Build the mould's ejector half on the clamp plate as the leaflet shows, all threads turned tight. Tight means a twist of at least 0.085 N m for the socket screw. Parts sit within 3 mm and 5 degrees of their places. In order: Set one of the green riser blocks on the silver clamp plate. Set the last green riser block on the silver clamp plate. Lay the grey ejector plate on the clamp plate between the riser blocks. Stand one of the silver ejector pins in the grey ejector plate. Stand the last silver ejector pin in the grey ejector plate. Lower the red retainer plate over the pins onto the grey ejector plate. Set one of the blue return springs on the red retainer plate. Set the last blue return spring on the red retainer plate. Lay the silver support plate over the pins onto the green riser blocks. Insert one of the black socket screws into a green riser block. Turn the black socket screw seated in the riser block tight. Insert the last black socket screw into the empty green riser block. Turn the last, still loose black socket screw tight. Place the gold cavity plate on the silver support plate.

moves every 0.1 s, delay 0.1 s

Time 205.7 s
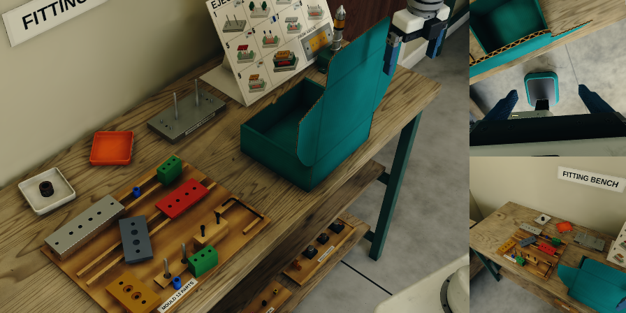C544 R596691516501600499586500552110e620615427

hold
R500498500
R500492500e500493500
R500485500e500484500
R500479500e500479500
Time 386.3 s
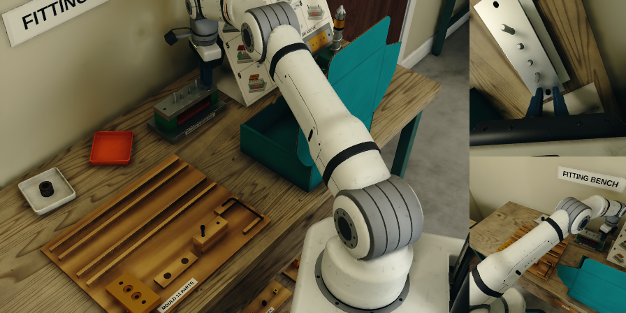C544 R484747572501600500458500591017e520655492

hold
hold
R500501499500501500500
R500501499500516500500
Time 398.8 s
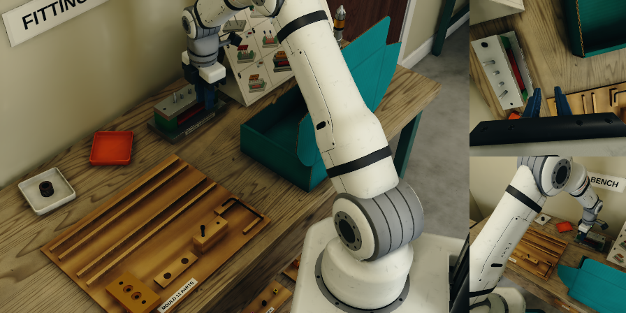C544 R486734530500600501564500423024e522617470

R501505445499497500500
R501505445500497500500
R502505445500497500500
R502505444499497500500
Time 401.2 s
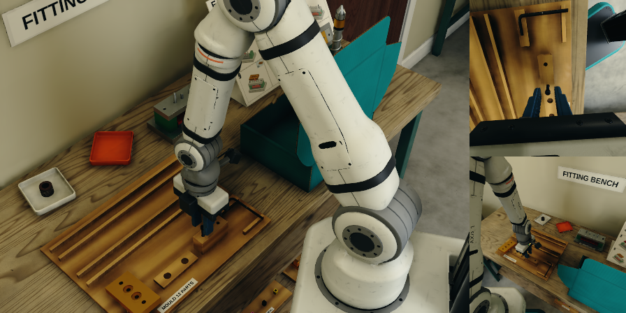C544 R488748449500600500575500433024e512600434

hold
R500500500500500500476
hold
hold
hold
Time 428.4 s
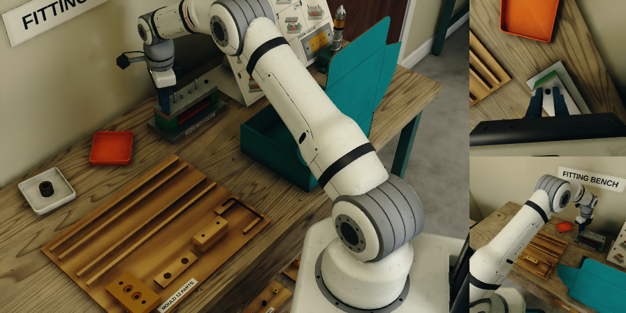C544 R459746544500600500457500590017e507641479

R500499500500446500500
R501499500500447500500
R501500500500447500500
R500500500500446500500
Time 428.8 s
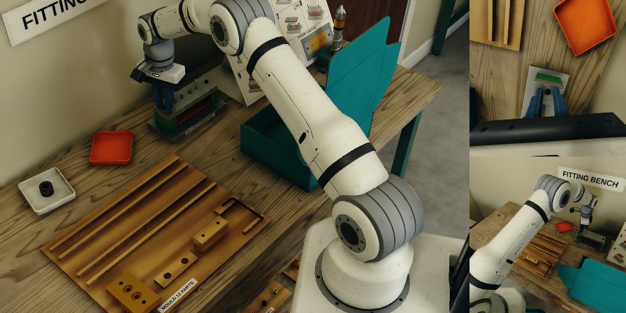C544 R459746544500600500402500521017e507641479

R500500500501456500500
R500500500501478500500
R500499500500494500500
hold
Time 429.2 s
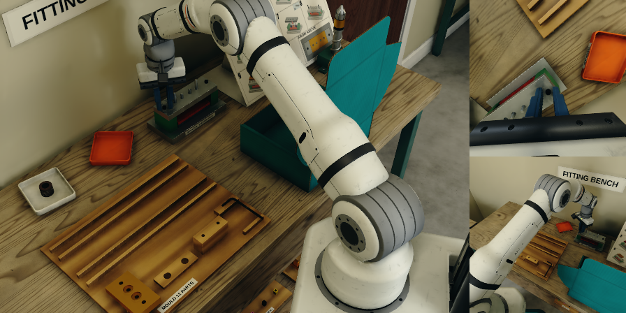C544 R459746544500600500404500471017e507641479

R500500500
hold
hold
R500501499
R500502499
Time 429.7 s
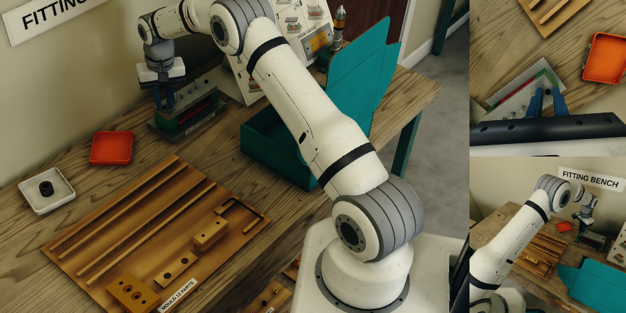C544 R459746544500600500404500471017e507641479

R500501500
hold
hold
R501500500500500500483
hold
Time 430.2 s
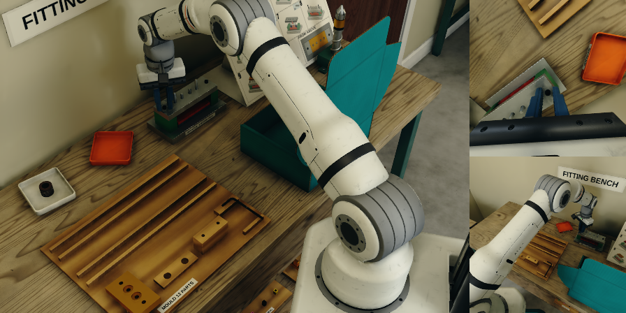C544 R459747544500600500404500471017e507641479

R500499500
hold
R500499500500503500500
R500499500500520500500
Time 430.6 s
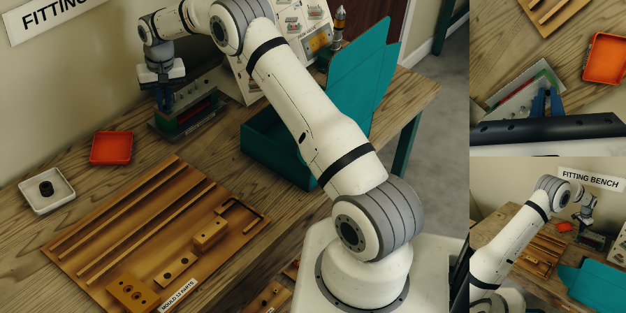C544 R459747544500600500404500473009e507641479

R500499500500541500500
R501499500500551500500
R501499500500553500500
R501499500500554500500
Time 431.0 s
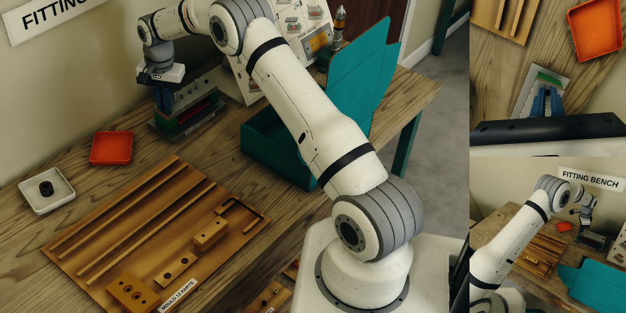C544 R459747544501600500409500541009e507641479

R501499500500554501500
R501499500500554501500
R501499500499554500500
R501499500499553500500
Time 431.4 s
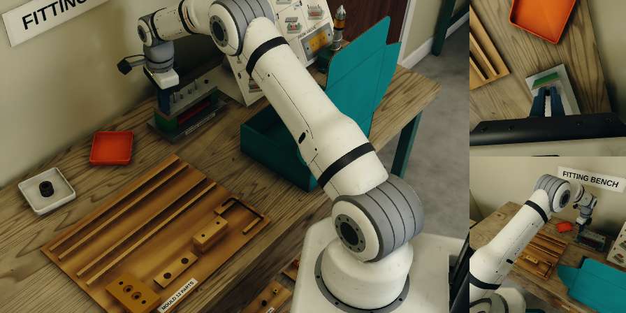C544 R459747544500600500467500594009e507641479

R502499499500553500500
R502499499500554500500
R502499499499554500500
R502499499499553500500
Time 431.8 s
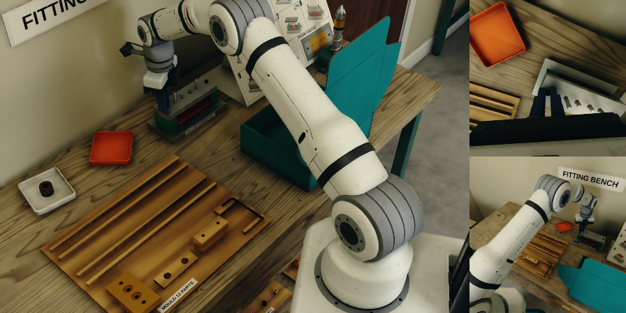C544 R459747544500600501546499589009e507641479

R501499499499553500500
R501499499499554500500
R501499499499554500500
R501499498499554501500
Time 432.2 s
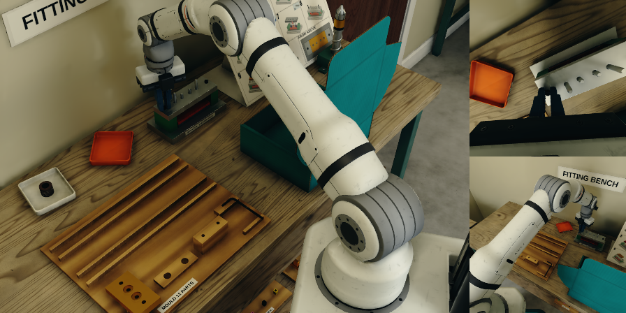C544 R459747544501600500596499528009e507642479

R501499498500554501500
R501499498499553500500
R501498498499553500500
R500498498499554500500
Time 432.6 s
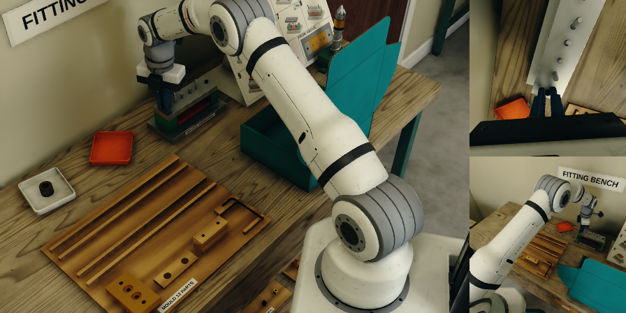C544 R459747544500600500591500459009e507641479

R500498498499554500500
R500498499500553501500
R500498499500552501500
R500498499500540500500
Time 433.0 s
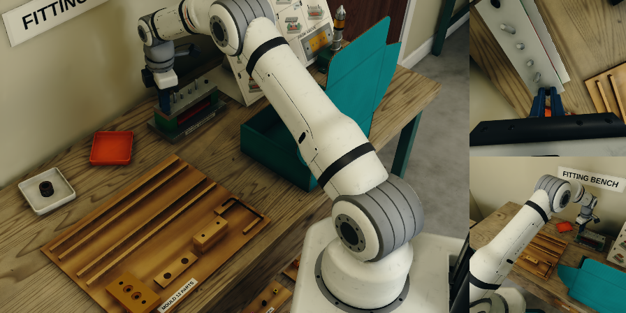C544 R459747544500600500525500403009e507641479

R500498499500526500500
R500498499500519500500
R500498499500518501500
R500498499500518501500
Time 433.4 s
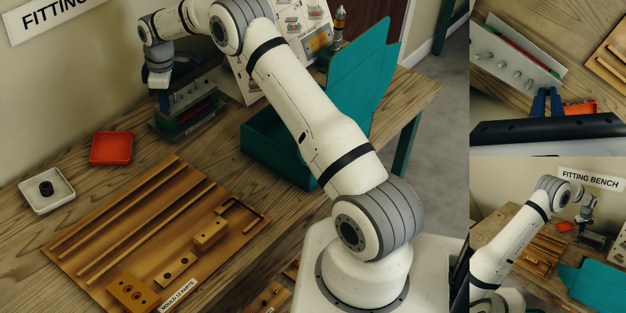C544 R459747544500600500490500400009e507641479

R500498499500519500500
R500498499499531500500
R500498499499542500500
R500498500500531500500
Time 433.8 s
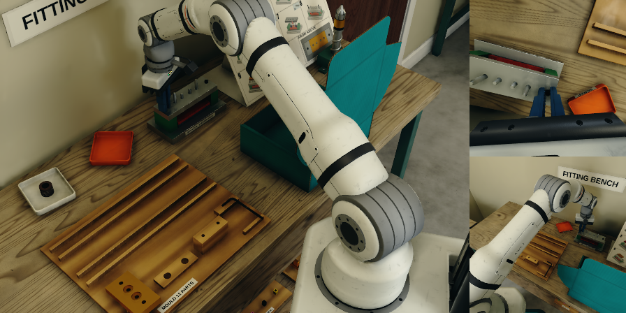C544 R459747544500600500447500415009e507641479

R500498500500512500500
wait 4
R500497500
hold
R500496500
hold
hold
R500499500
hold
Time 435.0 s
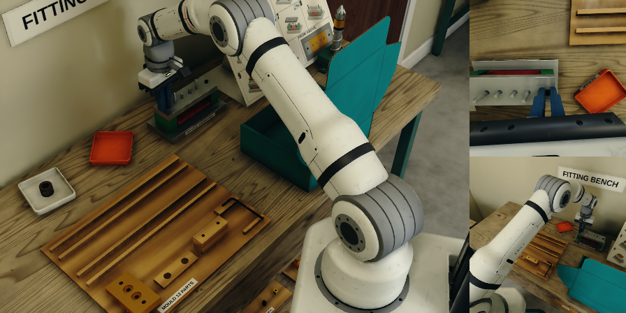C544 R459747544501600500438500421009e507642479

hold
hold
R500500500
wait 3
R500500500500500500510
R500500500500500500509
hold
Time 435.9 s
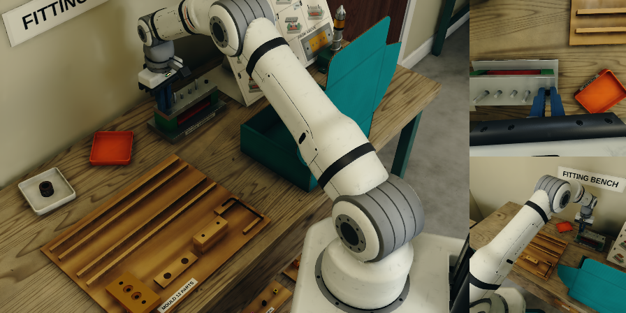C544 R459747544501600500438500421009e507642479

hold
R500499500500497500500
R501498500500478500500
R501497500500458500500
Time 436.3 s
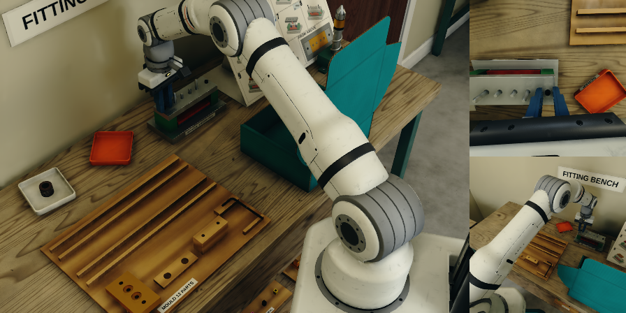C544 R459747544501600500443500418018e507642479

R500498500500448500500
R500499500500446500500
R500500499500446500500
R500500500500447500500
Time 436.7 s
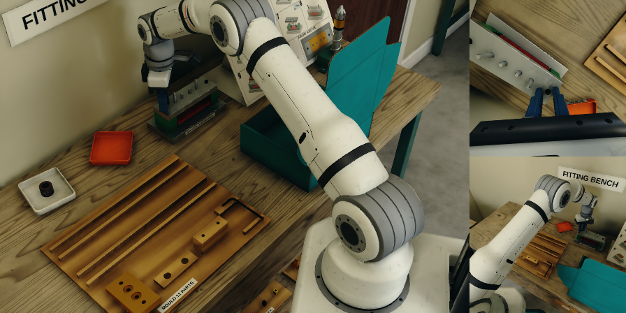C544 R459746544501600500507500400018e507641479

R500499500500447500500
R500500500500446500500
R501500500500446500500
R501500500500447500500
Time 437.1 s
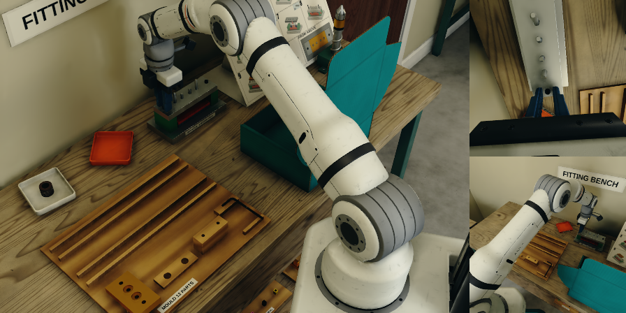C544 R459746544500600500583500444018e507641479

R500499500501447500500
R500499500501446500500
R500500499500446500500
R500500500500447500500
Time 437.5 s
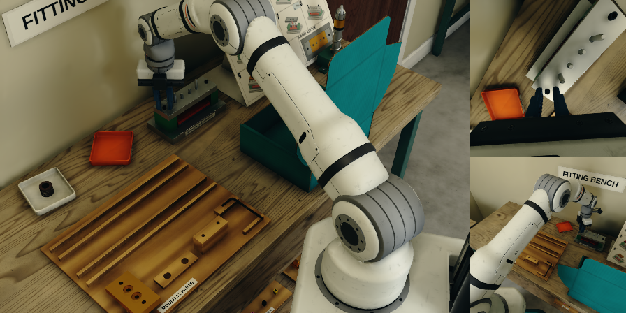C544 R459746544500600500598500522018e507641479

R500500500500447500500
R500500500500446499500
R500500500501446499500
R500500500501447500500
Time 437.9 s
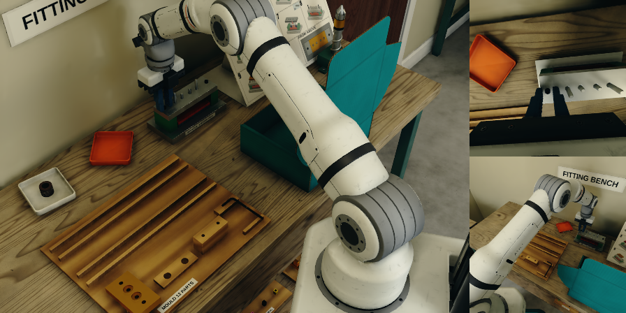C544 R459746544500600500552500586018e507641479

R500499500500447500500
R501499500500446500500
R500500500500446500500
R500500500500447500500
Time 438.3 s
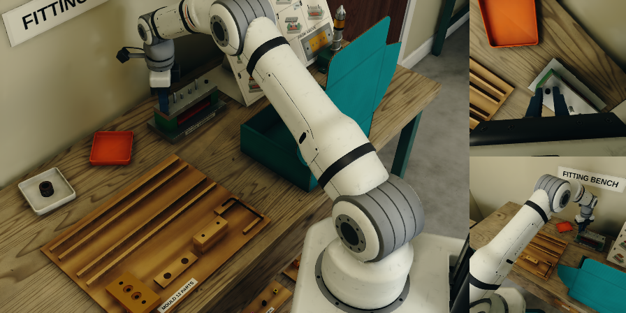C544 R459746544500600500474500596018e507641479

R500500500501447500500
R500500500501446500500
R500499500500446500500
R500499500500446500500
